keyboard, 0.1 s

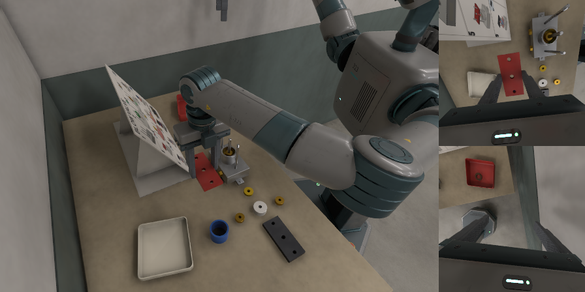R 16 347 1153, 0 100 0, -15 0 99, 128. L -32 532 441, -1 100 0, 88 0 47, 56. Base. Camera 694, 2 71 71, 100 -2 0

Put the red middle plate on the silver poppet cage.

L> d11 r1 w21 x10
